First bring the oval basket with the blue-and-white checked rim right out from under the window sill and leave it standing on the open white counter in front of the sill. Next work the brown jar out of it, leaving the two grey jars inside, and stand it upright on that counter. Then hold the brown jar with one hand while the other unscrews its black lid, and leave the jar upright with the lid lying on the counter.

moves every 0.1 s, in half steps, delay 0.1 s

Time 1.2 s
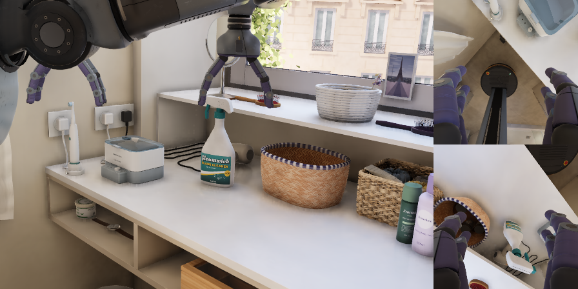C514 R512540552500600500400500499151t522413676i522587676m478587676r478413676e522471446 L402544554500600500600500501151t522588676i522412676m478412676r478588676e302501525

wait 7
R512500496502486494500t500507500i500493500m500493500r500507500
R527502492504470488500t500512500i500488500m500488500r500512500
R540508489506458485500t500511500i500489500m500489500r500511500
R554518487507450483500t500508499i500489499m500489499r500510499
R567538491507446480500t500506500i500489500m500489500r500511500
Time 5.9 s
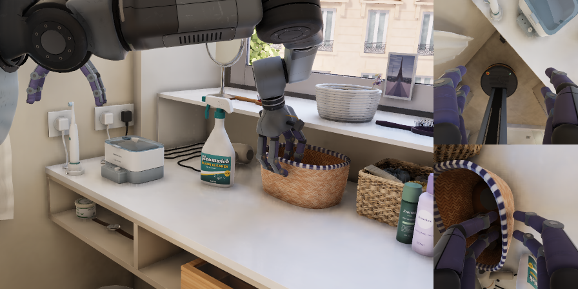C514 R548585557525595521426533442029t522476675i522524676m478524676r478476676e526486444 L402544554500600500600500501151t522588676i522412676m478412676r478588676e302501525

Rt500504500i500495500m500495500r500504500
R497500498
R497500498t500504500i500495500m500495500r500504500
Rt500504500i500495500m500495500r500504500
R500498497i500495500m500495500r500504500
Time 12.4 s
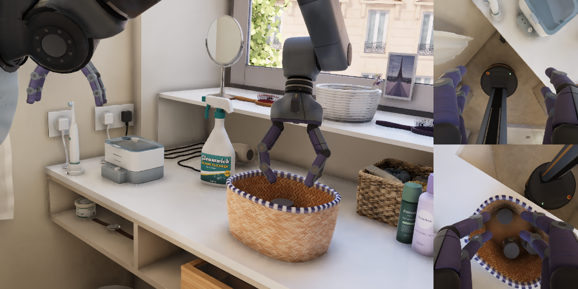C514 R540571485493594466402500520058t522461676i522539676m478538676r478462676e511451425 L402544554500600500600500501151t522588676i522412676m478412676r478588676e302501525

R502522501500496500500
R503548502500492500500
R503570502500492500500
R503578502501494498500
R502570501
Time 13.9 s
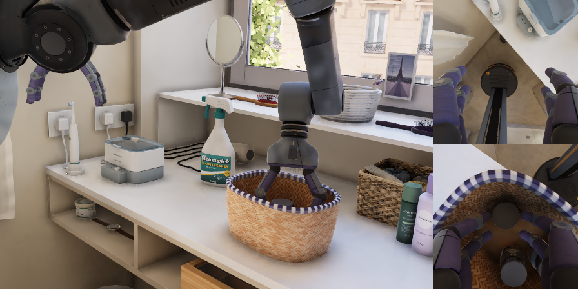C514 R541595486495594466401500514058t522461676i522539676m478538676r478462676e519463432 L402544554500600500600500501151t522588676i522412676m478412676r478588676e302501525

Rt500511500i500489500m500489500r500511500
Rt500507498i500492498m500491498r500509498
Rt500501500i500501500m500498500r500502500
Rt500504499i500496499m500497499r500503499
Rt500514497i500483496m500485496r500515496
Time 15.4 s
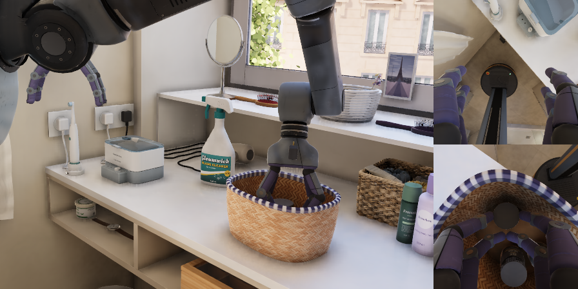C514 R541595486495594466401500514046t522469676i522534676m478510671r478490671e519463432 L402544554500600500600500501151t522588676i522412676m478412676r478588676e302501525

Rt501510498i500486497m500506502r500494502
Rt500509498
Rt500511497i500484496m500501500r500499500
hold
hold
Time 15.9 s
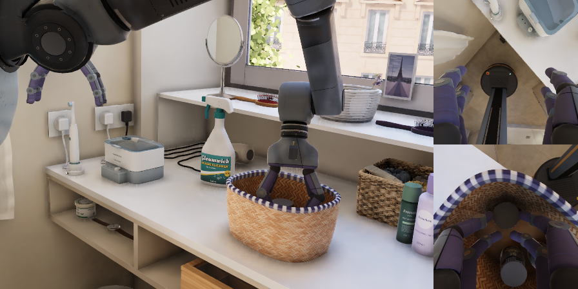C514 R541595486495594466401500514047t522468676i522534676m478517673r478483673e519463432 L402544554500600500600500501151t522588676i522412676m478412676r478588676e302501525

Rt500512497i500483496m500499500r500501500
R500494500m500498500r500502500 L508504499502502497500t500492500i500508500m500508500r500492500
R500482503i500482496 L532512496507508493500t500488500i500512500m500512500r500488500
R500462507i500483496m500499500 L556524493513514489500t500489500i500511500m500511500r500488500
R500440510t500511497i500484496m500501500r500499500 L579534492518518486500t500492500i500511500m500511500r500489500
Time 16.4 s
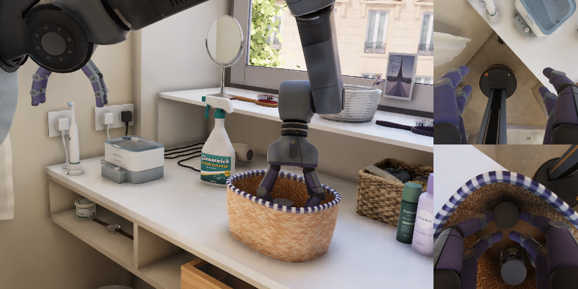C514 R541594486495594466401500514046t522468676i522534676m478516673r478484673e518462432 L404545554502600501600498500147t522583676i522417676m478417676r478583676e303502525

R500418510t500510497i500485496m500503500r500497500 L593538490522522483500t500494500i500511500m500511500r500489500
R500398510t500509498i500486497m500504501r500496501 L599540489524524480500t500495500i500511500m500511500r500489500
R500390510499502502500t500510498m500502501 L601542488525524479500t500494500i500511500m500511500r500489500
R496388517499504502500t500512497i500482496m500498500r500502500 L600542490525524479500t500493500i500511500m500511500r500489500
R485406536499510502500m500496499r500504499 L602542491525524479500t500492500i500511500m500511500r500489500
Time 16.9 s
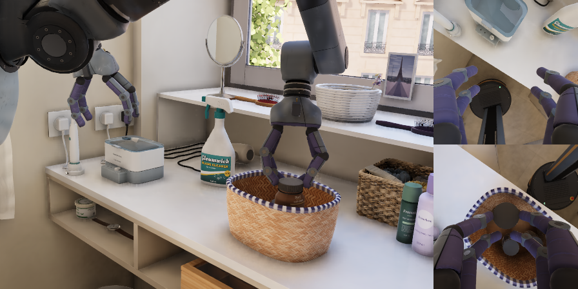C514 R541570489495594467401500515047t522468676i522534676m478518673r478482673e512452426 L431556552520596519596485477114t522569676i522436676m478436676r478563676e313507526

R467442567499524502500m500497499r500503499e508506523 L603544492523524477500t500492500i500511500m500511500r500489500
R455476591499534502500t500511497i500484496m500501500r500500499 L603546492523526477500t500491500i500505500m500505500r500495500
R448496601499538502500t500510498i500486497m500503501r500497501 L603546492525524479500t500491500i500505500m500505500r500495500
R447502599500540500500t500509498i501487497m500504501r500496501 L597546491526526477500t500491500
R445500598500540500500 L588548486527530475500t500501500i500504500m500504500r500496500
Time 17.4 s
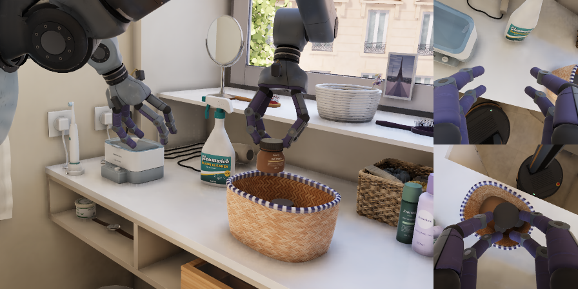C514 R532556508487594468407500538047t522468676i522534676m478516673r478484672e514454434 L460568550543584532584476451088t522556676i522449676m478449676r478551676e326514526

R443498597500538500500r500498501 L570550484531530473500t500493499i500516498m500516498r500484498
R445500596502538501500i501487497r500499500 L548550485532532472500t500500499i500501500m500501500r500499500
R448508591502536501500t500510497i501485496m500499499r500501499e513540554 L528548485530532472500t500489499i500511499m500511499r500489499
R457522578503530500500i501485496r500502499e513542548 L512542486527528475500t500499501i500492501m500492501r500508501
R463536567503526500500t500511497i501483496m500498499r500502499e509540543 L503540485526526477500t500499500i500494500m500494500
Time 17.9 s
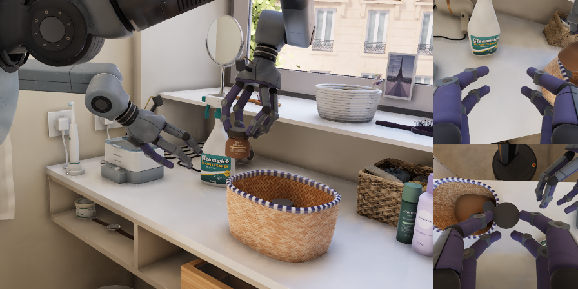C514 R518556533477594473425500566047t522468677i522534676m478519673r478481673e519464451 L478579547568564536562476426074t522550675i522457676m478457676r478542676e327525523

R471562551503520500500t500512496i501482495m500497499r500503499e507540542 L497542483526528477500t500503500
R483592534503514500500t500513496i501481495m500496499r500504499 L488544482530532475500e456556476
R492608519i501481495 L481544482530532475500e453564469
R497608505503502500500t500512497i501481495 L477544484527530475500e462554471
R500594500i501482495m500500501r500499500 L478534487522524479500
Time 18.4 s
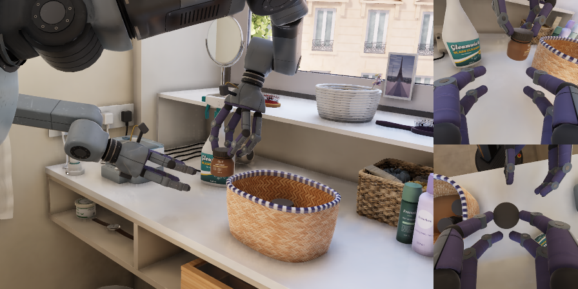C514 R510576547473594478439501579046t522469676i522534676m478515672r478485672e520474464 L478592542590535526531490406078t522549676i522452676m478452676r478548676e316538518

R501576498i501483496m500502501r500498501 L481526489516518484500
R501552498t500511497i501484496r500497501 L490514493510510490500
R501534498t500510497i501485496m500503500 L497504498505504496500
R500518500t500510498i501485497r500498501
Ri501485496m500501500
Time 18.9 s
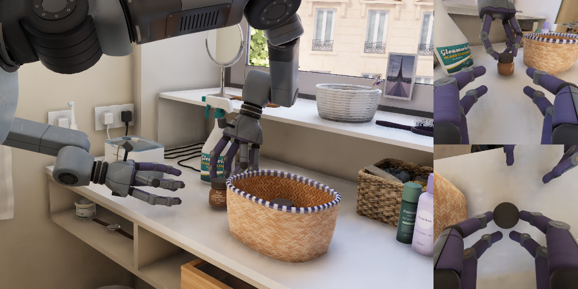C514 R510595547473594479439500580046t522469676i522534676m478516673r478484672e519479470 L474597539597520516517500401078t522549676i522451676m478451676r478549676e312544514

Rt500511498i501483496m500499500r500501500
Rt500512497i501483496
Rt500510497i501485496
Rt500505499i500493499m500501500r500499500
Rt500499500i500501500
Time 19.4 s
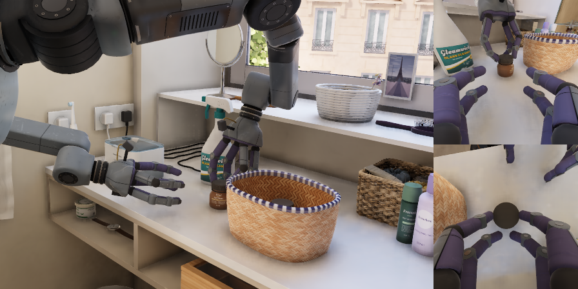C514 R510596548473594479439500580046t522468677i522534676m478516672r478484673e519479470 L474597539596521516517500401078t522549676i522451676m478451676r478549676e313543515

Rt500498500i500502500m500503500r500497500
Rt500497500i500503500m500504500r500496500
Rt500496500i500504500m500505501r500495501
Rt500493500i500507500m500514502r500485502
Rt500497499i500503499m500515502r500485502
